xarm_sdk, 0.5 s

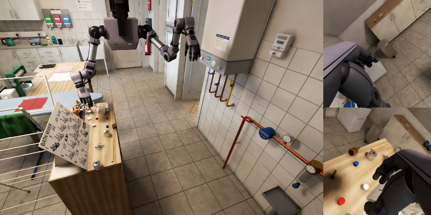R 490 -317 165, 0 -1 -100, 91 41 -1, 46, tips 15 16 124, 23 77 125, 5 78 125, -11 40 66, -27 38 59. L 592 424 529, 0 0 -100, -100 0 0, 96, tips 15 12 123, 26 -105 124, 5 -106 125, -16 -106 122, -40 -102 103. Base. Camera 1589 -23 831, -80 21 -57, 24 97 3
right.set_servo_cartesian([490.1, -316.8, 165.4, -179.6, 0.3, 114.5])
right.set_gripper_position(407)
right.move_thumb(15.3, 16.3, 124.3)
right.move_index(23.2, 77.1, 125.4)
right.move_middle(5.0, 77.5, 124.8)
right.move_ring(-11.3, 40.2, 65.8)
right.move_little(-27.1, 38.0, 59.2)
left.set_servo_cartesian([592.3, 424.3, 529.4, -180.0, 0.0, -90.0])
left.set_gripper_position(850)
left.move_thumb(15.0, 12.0, 123.1)
left.move_index(25.9, -105.4, 124.4)
left.move_middle(5.0, -106.2, 125.3)
left.move_ring(-16.1, -106.3, 121.7)
left.move_little(-39.7, -102.0, 103.2)
base.move(0.0, 0.0, 0.0)

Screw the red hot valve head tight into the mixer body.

right.set_servo_cartesian([490.3, -316.1, 165.3, -179.6, 0.2, 114.4])
right.set_gripper_position(408)
right.move_thumb(15.4, 16.4, 124.3)
right.move_index(22.8, 77.0, 125.4)
right.move_middle(5.0, 78.1, 124.8)
right.move_ring(-11.4, 40.1, 65.9)
right.move_little(-27.3, 38.0, 58.6)
left.set_servo_cartesian([592.5, 424.8, 529.8, -180.0, 0.0, -90.0])
base.move(-12.6, -13.7, 0.4)
